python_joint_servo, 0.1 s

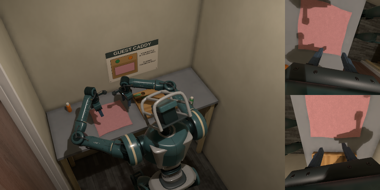R joints 98 -4 -88 59 -83 95 -41, 506 73 129, 0 1 -100, 97 25 0, 59. L joints 83 52 -61 91 -83 111 -48, 471 277 162, -7 -17 -98, -100 -1 7, 60. Torso joints 308. Base. Camera -704 441 1589, 62 -26 -74, -40 -92 -2
right.servo_j([1.714, -0.073, -1.539, 1.024, -1.456, 1.656, -0.716])
right.gripper.move(0.059)
left.servo_j([1.444, 0.908, -1.056, 1.592, -1.455, 1.933, -0.833])
left.gripper.move(0.060)
torso.move(0.308)
base.move(0.000, 0.000, 0.000)

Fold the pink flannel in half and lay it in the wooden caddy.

right.servo_j([1.718, -0.137, -1.549, 0.915, -1.462, 1.655, -0.623])
left.servo_j([1.543, 0.896, -1.265, 1.519, -1.543, 1.834, -0.923])
torso.move(0.304)
